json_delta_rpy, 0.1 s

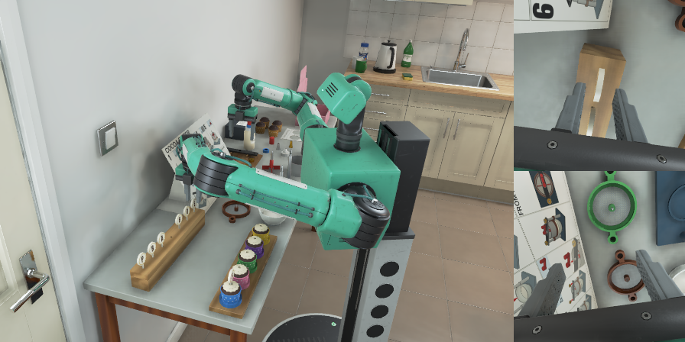R 328 -468 243, 1 0 -100, -92 40 -1, 77. L 521 -185 123, 0 1 -100, -90 43 0, 30. Camera 483 1141 930, -12 -88 -47, -99 12 4

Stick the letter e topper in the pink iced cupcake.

{"left": {"position": {"x": -0.1, "y": -0.1, "z": -5.5}}}
